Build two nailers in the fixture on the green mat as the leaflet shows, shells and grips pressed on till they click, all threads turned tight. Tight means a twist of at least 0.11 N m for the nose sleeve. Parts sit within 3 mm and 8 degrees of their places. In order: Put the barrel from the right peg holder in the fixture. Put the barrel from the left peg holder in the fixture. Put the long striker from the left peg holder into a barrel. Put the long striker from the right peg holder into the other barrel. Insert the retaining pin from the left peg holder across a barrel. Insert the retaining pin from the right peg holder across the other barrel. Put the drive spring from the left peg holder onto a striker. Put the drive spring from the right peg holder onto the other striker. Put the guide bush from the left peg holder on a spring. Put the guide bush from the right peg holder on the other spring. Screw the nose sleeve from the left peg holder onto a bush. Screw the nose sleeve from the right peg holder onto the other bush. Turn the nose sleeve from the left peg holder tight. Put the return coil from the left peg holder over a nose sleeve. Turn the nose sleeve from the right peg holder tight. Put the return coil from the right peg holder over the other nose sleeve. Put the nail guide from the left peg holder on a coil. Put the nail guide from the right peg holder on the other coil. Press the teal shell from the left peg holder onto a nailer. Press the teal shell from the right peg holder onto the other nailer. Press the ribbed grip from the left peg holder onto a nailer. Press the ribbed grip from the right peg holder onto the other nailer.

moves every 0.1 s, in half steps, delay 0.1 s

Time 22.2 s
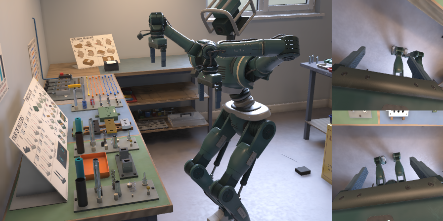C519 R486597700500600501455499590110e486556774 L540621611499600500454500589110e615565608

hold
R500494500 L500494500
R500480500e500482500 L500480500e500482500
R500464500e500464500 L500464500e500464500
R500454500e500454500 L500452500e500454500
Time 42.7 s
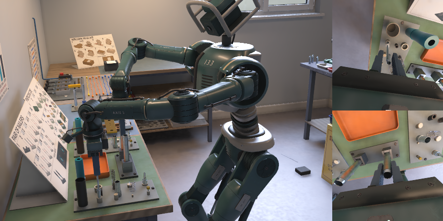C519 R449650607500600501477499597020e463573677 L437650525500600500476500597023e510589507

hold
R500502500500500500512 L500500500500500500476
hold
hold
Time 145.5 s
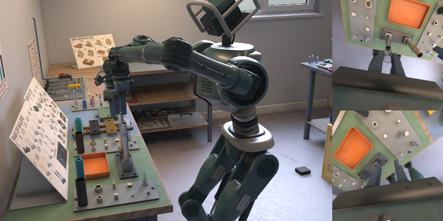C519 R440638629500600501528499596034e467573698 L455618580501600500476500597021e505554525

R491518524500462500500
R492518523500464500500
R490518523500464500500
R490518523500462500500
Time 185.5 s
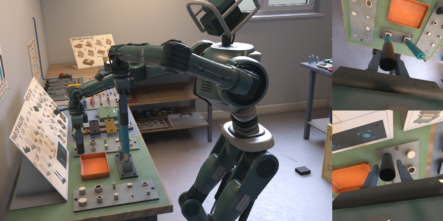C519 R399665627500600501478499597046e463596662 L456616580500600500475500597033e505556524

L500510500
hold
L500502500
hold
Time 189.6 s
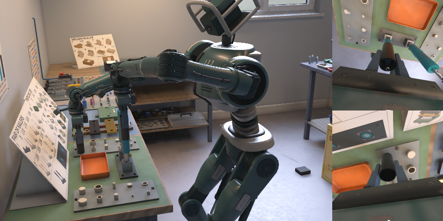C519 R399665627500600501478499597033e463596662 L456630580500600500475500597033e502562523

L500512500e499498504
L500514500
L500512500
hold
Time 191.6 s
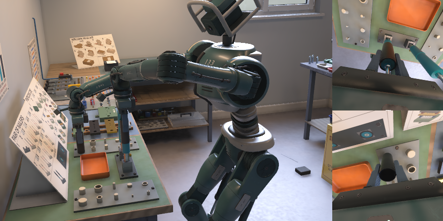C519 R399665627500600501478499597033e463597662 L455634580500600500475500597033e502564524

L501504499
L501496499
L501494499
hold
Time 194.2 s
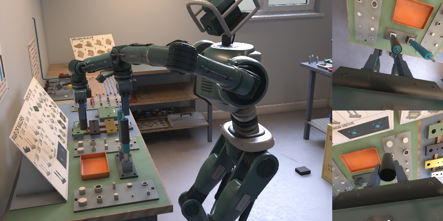C519 R407634624500600501478499597033e462577674 L459614571500600501475499597045e511555516

R575428471 L523500415
R577430470 L519502420
R577428470 L517502429e542508463
R575428471 L513500441
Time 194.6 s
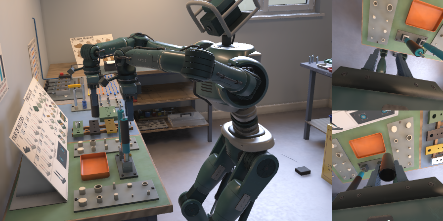C519 R423617618499600501477499597033e465567679 L464614553500600501475499597045e522558504

R574430470 L509500467
R575434468
R574460470
R567492475499500499500
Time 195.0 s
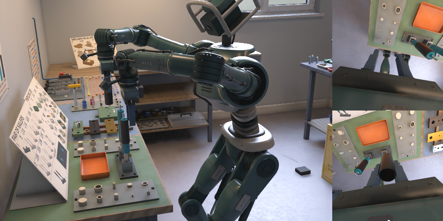C519 R440602611499600502478498597033e468558679 L466614545500600501475499597045e527559500

R542526484e500500503
R517544494
R504534498
R500512500
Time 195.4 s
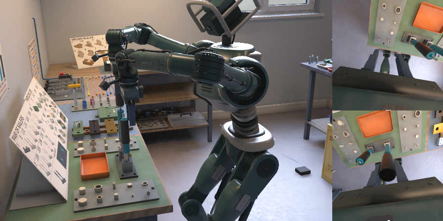C519 R449606607500600501478499597033e468557679 L466614545500600501475499597045e527559500

hold
hold
R499510501
R499518501
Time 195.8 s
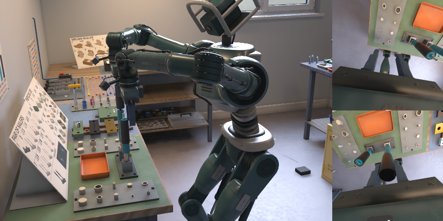C519 R449607607500600501478499597033e468558679 L466614545500600501475499597045e527559500

R500524500
R500524500
R500524500
R500522500
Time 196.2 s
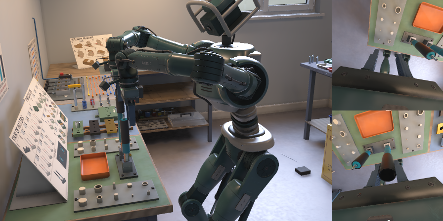C519 R449612608500600501478499597033e467560680 L466614545500600501475499597045e527559500

R500516500
R500512500
R500510500
R500510500
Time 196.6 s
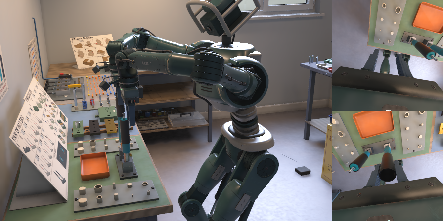C519 R449616608500600501478499597033e466562680 L466614545500600501475499597045e527559500

hold
hold
hold
R500508500
R500514500
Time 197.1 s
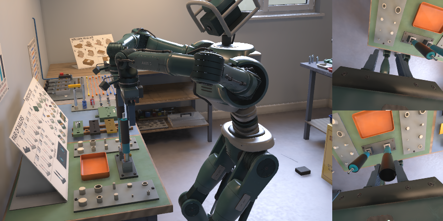C519 R449617608500600501478499597033e466563680 L466614545500600501475499597045e527559500

R500520500
R500520500
R500518500
R500514500
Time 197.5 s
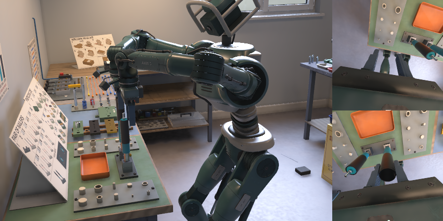C519 R449621608500600501478499597033e466564680 L466614545500600501475499597045e527559500

R500512500
R500512500
hold
hold
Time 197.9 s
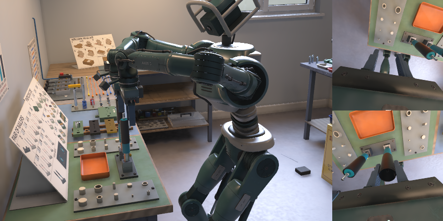C519 R449624608500600501478499597033e465566680 L466614545500600501475499597045e527559500

hold
R500506500
R500512500
R500516500
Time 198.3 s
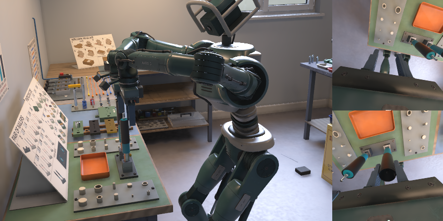C519 R449625608500600501478499597033e465566680 L466614545500600501475499597045e527559500

R500514500
R500514500
R500514500
R500514500e500498497
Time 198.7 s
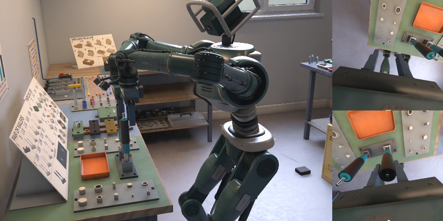C519 R449628608500600501478499597033e465568680 L466614545500600501475499597045e527559500

R500512500
hold
L500500500
hold
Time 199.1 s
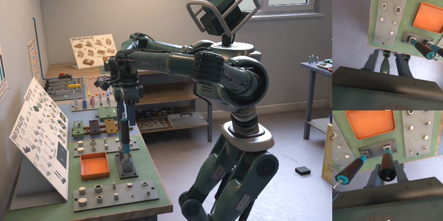C519 R449630607500600501478499597033e465568680 L466614545500600501475499597045e526559500

hold
R500506500
R500512500
R500514500
R500512500
R500508500
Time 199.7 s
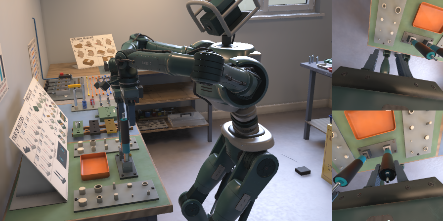C519 R449632607500600501478499597033e464569680 L466614545500600501475499597045e526559500

hold
hold
R500506500
R500512500
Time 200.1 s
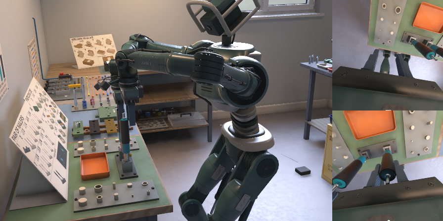C519 R449633607500600501478499597033e464569680 L466614545500600501475499597045e526559500

R500514500
R500516500
R500522500
R500526500
R501532501
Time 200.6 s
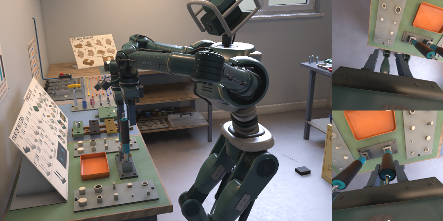C519 R449634607499600501478499597033e464570680 L467614545500600501475499597045e526559500

R500536503
hold
hold
hold
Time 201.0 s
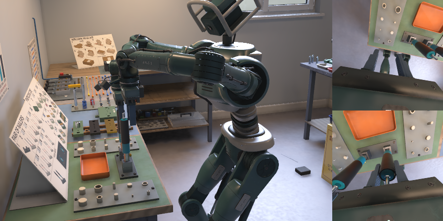C519 R449634607499600501478499597033e464570679 L467614545500600501475499597045e526559500

hold
hold
R499524501
R499514501
R501504501
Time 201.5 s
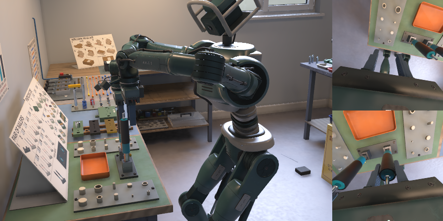C519 R449634607499600501478499597033e464570679 L467614545500600501475499597045e526559500

R501496501
R500494500
hold
hold
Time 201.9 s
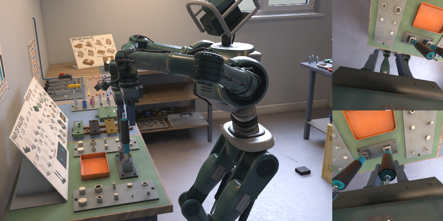C519 R449634607500600501478499597033e464570680 L466614545500600501475499597045e527559500

hold
R500500500
R500504500
hold
hold
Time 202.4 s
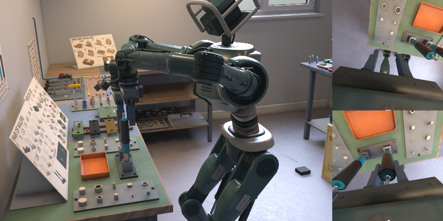C519 R449634607500600501478499597033e464570680 L466614545500600501475499597045e526559500

R500502500500500500512
hold
hold
hold
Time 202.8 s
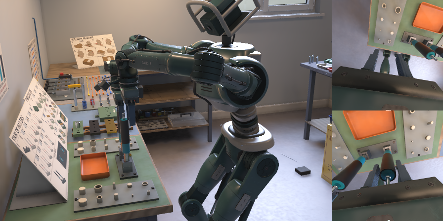C519 R449634607500600501478499597045e464570680 L466614545500600501475499597045e526559500

R500486500
R500458500
R500432503
R500412506
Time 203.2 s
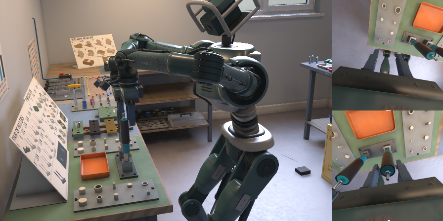C519 R449628607500600501478499597045e464568680 L466614545500600501475499597045e526559500

R498420528
R497448562e518474554
R492476585
R488492590
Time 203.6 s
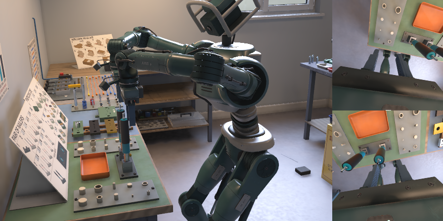C519 R448614617500600501478499597045e467561686 L466614545500600501475499597045e527559500

R485500587
R484502583
R482500576
R483500566e522504547
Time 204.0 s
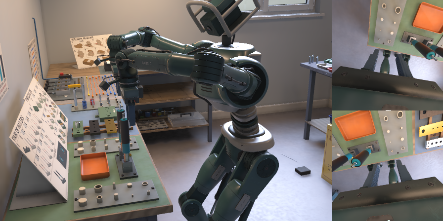C519 R445613635500600501478499597045e472564703 L466614545500600501475499597045e527559500

R489500547
R497500521
hold
hold
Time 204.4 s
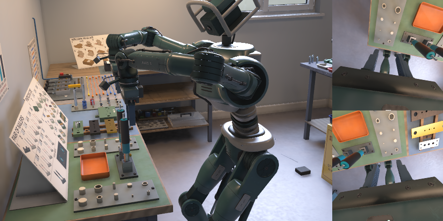C519 R443613643500600501477499597045e475565711 L466614545500600501475499597045e526559500

hold
hold
hold
hold
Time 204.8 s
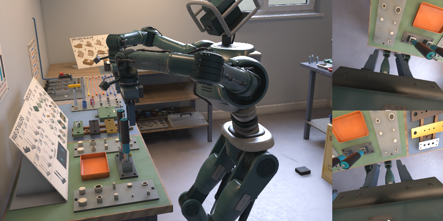C519 R443613643500600501478499597045e475564710 L466614545500600501475499597045e526559500

hold
hold
hold
hold
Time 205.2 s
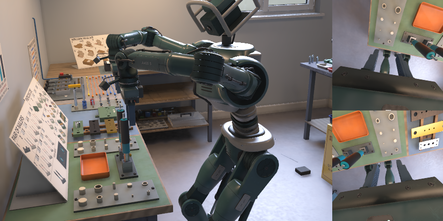C519 R443613643500600501478499597045e475564710 L466614545500600501475499597045e526559500

done
